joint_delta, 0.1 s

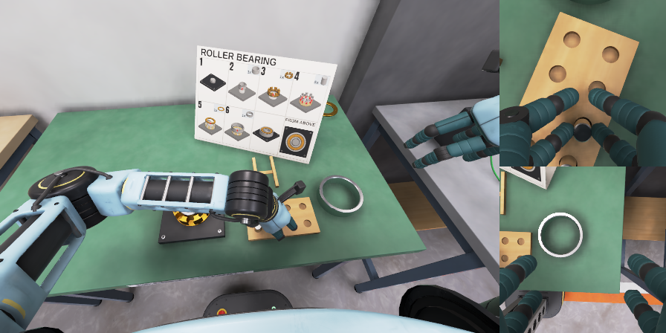R joints 78 108 -43 136 110 -96 120, 322 -359 280, 31 2 -95, 6 -100 0, 78, tips 19 -48 131, 19 47 131, -19 47 131, -19 -47 131. L joints 65 16 -88 120 -127 77 -55, 314 -105 51, 15 -39 -91, -93 -37 0, 7, tips 18 12 131, 19 -11 131, -19 -16 132, -19 16 132. Torso joints 706. Base. Camera 126 -9 538, 59 -5 -80, -9 -100 0

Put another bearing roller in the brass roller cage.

R500499501500500500501501i500500500m500500500r500500500 L536537555549569538493502t500501500i500498501m500504499r500495500 B500500500
